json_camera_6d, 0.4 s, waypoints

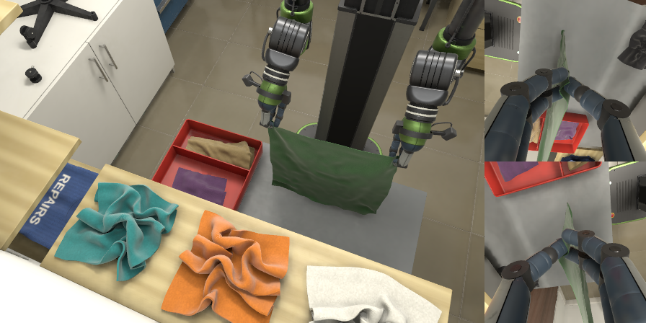R 77 -104 964, 5 53 85, 52 -74 43, 0, tips 0 -4 146, 12 5 147, -12 5 147. L 377 -6 886, 5 53 85, -24 83 -51, 0, tips 0 6 147, 12 -5 148, -12 -5 148. Base. Camera 1183, -8 -48 -88
{"right": {"position": [0.077, -0.104, 0.964], "rotation": [-0.853, -0.419, 0.311, 0.520, -0.738, 0.431], "gripper": 0.000, "thumb": [0.000, -0.004, 0.146], "index": [0.012, 0.005, 0.147], "middle": [-0.012, 0.005, 0.147]}, "left": {"position": [0.377, -0.006, 0.886], "rotation": [0.971, 0.175, -0.165, -0.235, 0.829, -0.507], "gripper": 0.000, "thumb": [0.000, 0.006, 0.147], "index": [0.012, -0.005, 0.148], "middle": [-0.012, -0.005, 0.148]}, "base": [0.000, 0.000, 0.000]}

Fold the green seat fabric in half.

{"right": {"position": [0.082, -0.081, 0.985], "rotation": [-0.852, -0.419, 0.313, 0.521, -0.731, 0.440], "gripper": 0.000, "thumb": [0.000, 0.008, 0.140], "index": [0.012, -0.004, 0.143], "middle": [-0.012, -0.005, 0.143]}, "left": {"position": [0.381, 0.017, 0.906], "rotation": [0.971, 0.174, -0.166, -0.235, 0.825, -0.513], "gripper": 0.000, "thumb": [0.000, -0.007, 0.140], "index": [0.012, 0.005, 0.144], "middle": [-0.012, 0.006, 0.143]}, "base": [0.000, 0.000, 0.000]}
